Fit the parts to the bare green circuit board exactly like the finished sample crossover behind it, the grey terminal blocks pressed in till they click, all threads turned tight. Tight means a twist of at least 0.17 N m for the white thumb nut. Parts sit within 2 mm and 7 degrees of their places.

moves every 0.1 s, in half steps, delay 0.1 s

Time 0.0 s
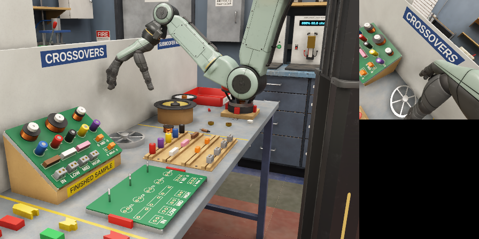C516 R459556538500600500401500512115t519487648i527625649m505626650r484626645e551546504

hold
Rm500498500
Ri497500500m500477498r500488501
Ri495500500m501448482r500451492
Ri493500499m502435455r502430465
Rm502453450r503440438
Rm502480464r504472445
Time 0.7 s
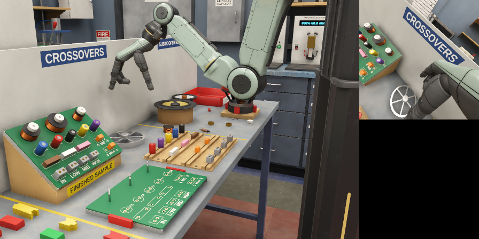C516 R459556538500600500401500512086t519487648i521622649m506563619r484563624e551546504

hold
Rm500498492r500500491
Rm500500494r500500497
Rm500500496 B499500498
B495500492
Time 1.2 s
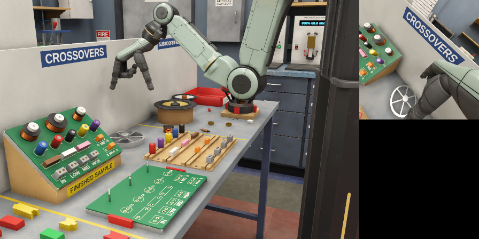C516 R459556538500600500401500512081t520487647i520621650m508553590r487549580e551546504

B490500484
B485500476
B481501468
R504498502 B477501461
B473501456
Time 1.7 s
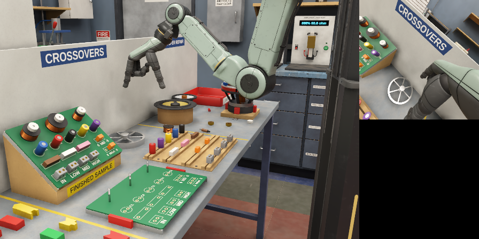C516 R471556548500600500402500521081t520487647i520621650m508553590r487549580e558546506

B470501452
B467502445
B464502441
B462502439
R502500500 B461502437
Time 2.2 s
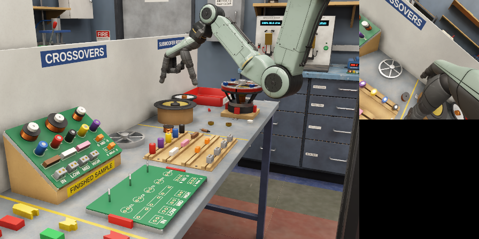C516 R503556567500600500409500540081t520487647i520621650m508553590r487549580e579546508

B460503434
B460503434
B460503436
B461502438
B463502440
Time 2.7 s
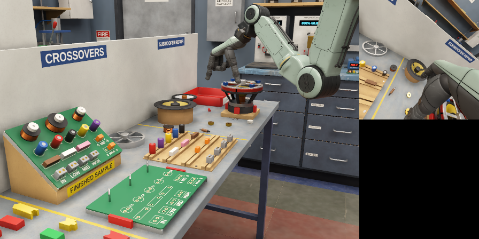C516 R542556580500600500420500560081t520487647i520621650m508553590r487549580e604546504

B465502442
B467502446
R498500500 B470502452
B473502458
B477501465
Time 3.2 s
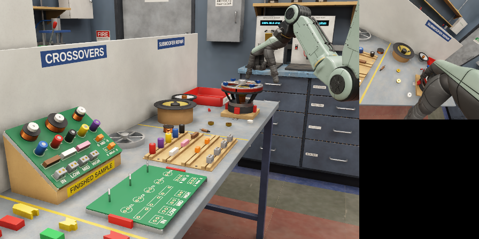C516 R581556584500600500435500576081t520487647i520621650m508553590r487549580e625546496

B482501472
R496500500 B487501477
B491501484
R496502502 B496501492
hold
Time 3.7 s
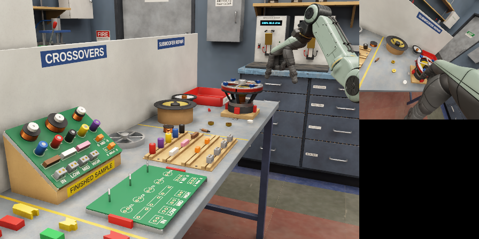C516 R599556582500600500443500582081t520487647i520621650m508553590r487549580e634547490

hold
hold
hold
hold
hold
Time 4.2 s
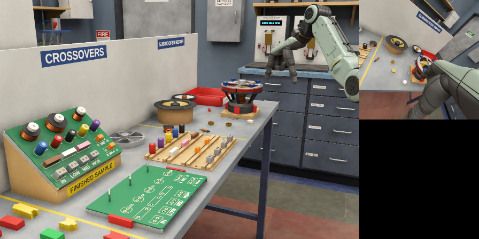C516 R599556582500600500444500583081t520487647i520621650m508553590r487549580e635546490

hold
B500500500
R500506500
R500518500e500518500
R500534500e500536500
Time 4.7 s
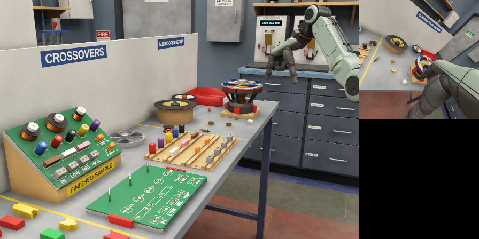C516 R599557582500600500444500583081t520487647i520621650m508553590r487549580e635547490

R500546500e500544498
R500552500e502542494
R500546500e500540496
R500538498e500540500
R500538500e500540500
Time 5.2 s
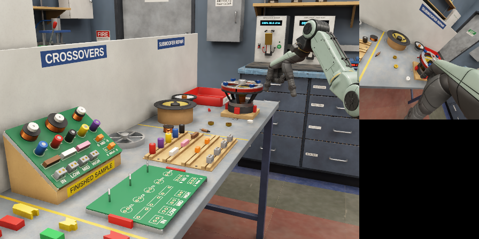C516 R599568582500600500444500583081t520487647i520621650m508553590r487549580e635557489

R500538500e500540500
R500536500e500540502
R500524500e498538508
R500510500
hold
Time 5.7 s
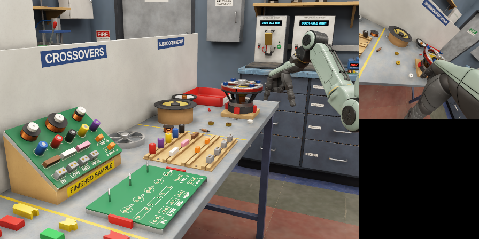C516 R599578582500600500444500583081t520487647i520621650m508553590r487549580e635568490

hold
hold
hold
R488500494500496500500t500502500i500499500
R474500486500490500500t500505501i500495500
R452502474500480502500t500508501i500493500
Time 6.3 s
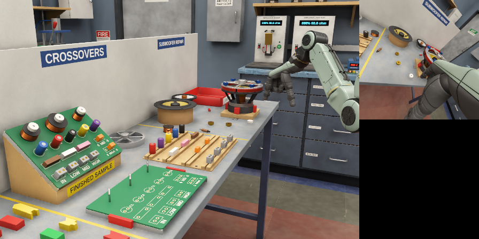C516 R598578582500600500443500582080t520488648i520620650m508553590r487549580e634569490

R430504464502472502500t500510501i500494499
R416504456502466504500t500511500
R410502454500464504500t500511500i500495499
R408502452500464504500t500511500i500493500
R408502452502462504500t500511500i500491500
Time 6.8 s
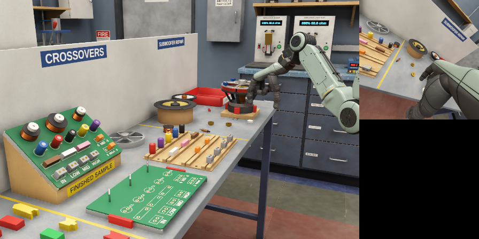C516 R579579572498600501423498564059t520503649i520608650m508553590r487549580e632569489

R410502452502462504500t500511500i500490500
R408502452500464506500t500510500i500490500
R408502454500464506500t500510500i500489500
R408504454500462504500t500509500i500489500
R408502454500462504500t500509500i500489500
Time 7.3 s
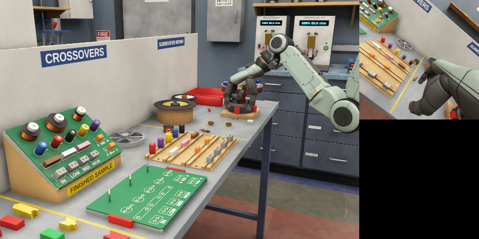C516 R554579559495600501406495534035t520519649i520593650m508553590r487549580e626568490

R408502454500464506500t500509500i500489500
R412502456500466506500t500510500i500494500
R422502460500468504500t500509500i500494500
R444500472500476504500t501508498i502488497m500500498r500500499
R466500484500486504500t500499500i500497500m500500499r499500500
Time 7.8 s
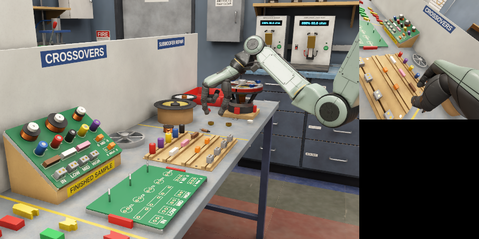C516 R530580546493600500400493500015t520533649i520580650m508553590r487549580e616565495

R486500494t500501500m500500501
R498498498t500511497i501490497m500500499r500500499
R500498500500500500500t499500500i500501500m500500501r501500500
Rt500498501
Rm500500501r500500501
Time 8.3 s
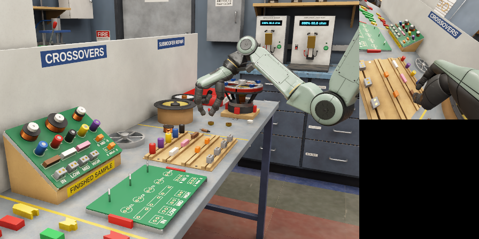C516 R525580544491600499401491494000t520541647i522569648m508553589r487549579e614564496

Rt500498501
hold
hold
R496508500500510500500
R490516500500520498500
R488522498500528498500
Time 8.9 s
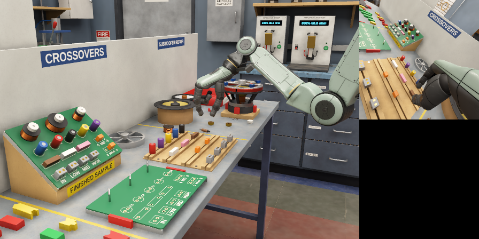C516 R525580544491600500400491495010t519535649i521576650m508553590r487549580e614564496

R486524498500532498500
R484524498500534496500
R484526500500534496500
R484528500500534498500
R486526500500534498500
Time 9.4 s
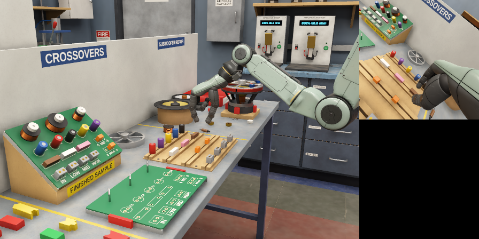C516 R521587544495600501404495527010t519535649i521576650m508553590r487549580e615566490

R488520500500530498500
R490518498500524498500
R492510498
hold
R500500500500500500500
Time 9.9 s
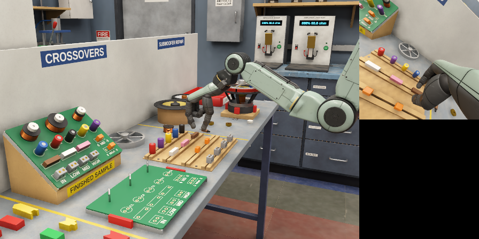C516 R518593544497600501413497549010t519535649i521576650m508553590r487549580e615566487

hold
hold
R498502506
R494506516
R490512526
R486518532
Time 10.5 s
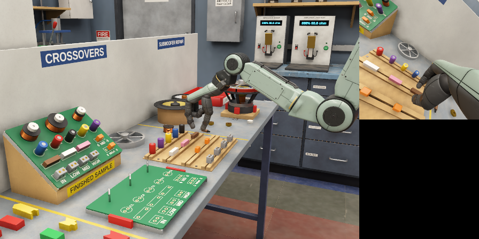C516 R517594545497600501413497549010t519535649i521576650m508553590r487549580e614566488

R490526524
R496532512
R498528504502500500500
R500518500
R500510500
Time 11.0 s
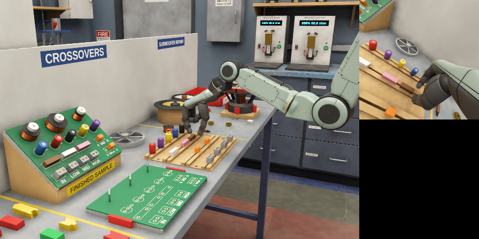C516 R515600550498600501413497549010t519535649i521576650m508553590r487549580e612565490

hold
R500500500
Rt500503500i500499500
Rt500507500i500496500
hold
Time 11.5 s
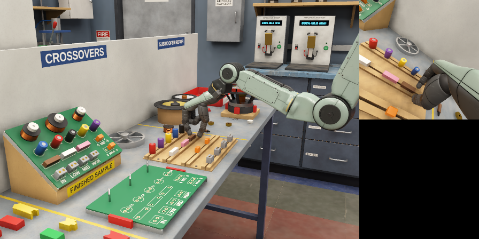C516 R515602550498600502413497549009t519537649i521576650m508553590r487549580e613565490

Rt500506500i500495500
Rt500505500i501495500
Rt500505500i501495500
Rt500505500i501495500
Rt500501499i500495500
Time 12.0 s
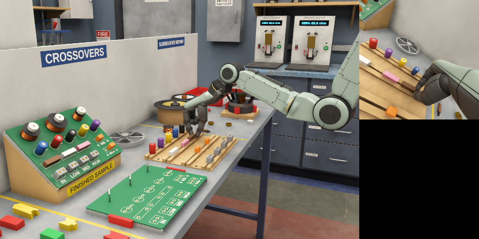C516 R515602550498600502413497549000t519545649i522568650m508553590r487549580e613565490

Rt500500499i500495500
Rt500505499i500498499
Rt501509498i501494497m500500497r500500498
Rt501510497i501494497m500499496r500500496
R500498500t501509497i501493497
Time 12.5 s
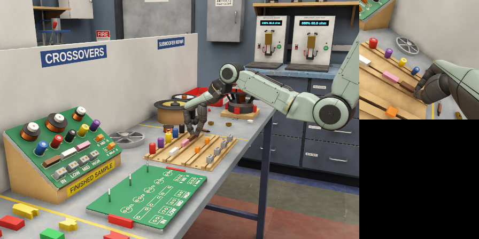C516 R515602550498600502413497549000t520549648i522564650m508553588r487549579e613565490

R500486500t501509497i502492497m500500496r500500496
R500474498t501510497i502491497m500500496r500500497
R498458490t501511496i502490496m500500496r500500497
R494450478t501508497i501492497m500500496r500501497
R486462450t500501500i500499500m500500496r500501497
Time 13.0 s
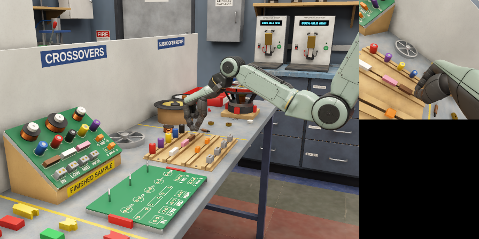C516 R515595549497600502413497549000t520551648i523564650m508552582r487549573e612565490

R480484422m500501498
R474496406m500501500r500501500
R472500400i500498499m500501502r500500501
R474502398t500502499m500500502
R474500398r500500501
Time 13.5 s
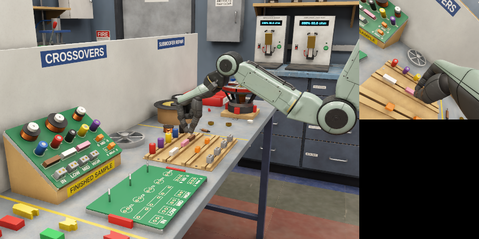C516 R508591526498600502413497549000t519549648i523565650m508553580r487550571e612566483

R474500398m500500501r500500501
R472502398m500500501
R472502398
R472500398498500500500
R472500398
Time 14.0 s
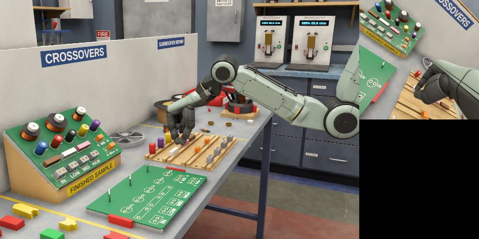C516 R501591497498600502413497549000t519549648i522565650m508553582r487550573e611567475

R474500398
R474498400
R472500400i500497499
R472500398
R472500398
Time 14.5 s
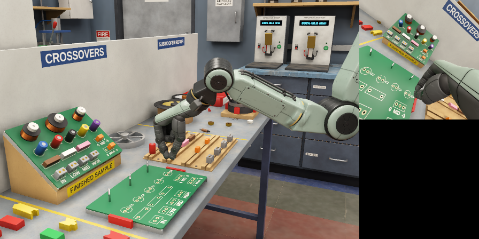C516 R493591469498600502413497549000t519549648i522565650m508553582r487550573e604565467

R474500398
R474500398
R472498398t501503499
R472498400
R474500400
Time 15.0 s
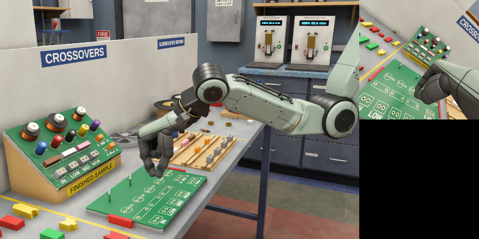C516 R487591443498600502413497549000t519549648i522565650m508553582r487550573e595560457

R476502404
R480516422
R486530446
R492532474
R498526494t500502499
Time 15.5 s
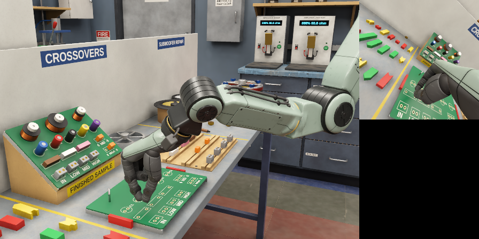C516 R481596420498600502413497549000t519550648i522565650m508553582r487550573e587553446

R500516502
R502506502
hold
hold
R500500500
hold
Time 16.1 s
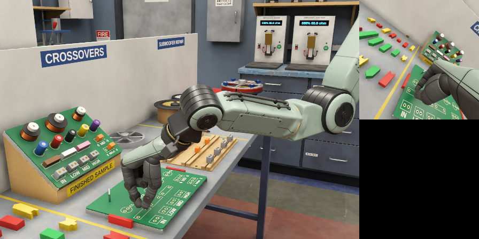C516 R480599420498600501413497549000t519549648i522565650m508553582r487550573e587553445

hold
R500488500t501503500
R500474502t501499500i500501500m500500502r500499502
R504460514t500492501i499507501m500500503r500499505
R510456530t500487500i498511500r500499506
R518470558i499510500m500500503r500500505
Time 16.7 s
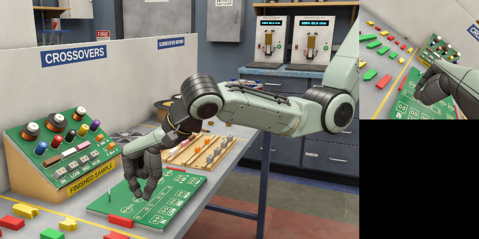C516 R481592422497600501413497549000t519545648i522569650m508553584r487549576e587553446

R524488582t500493500m500500503r500500503
R528500596
R530500598m500500502
R530500600m500500502
R530500600
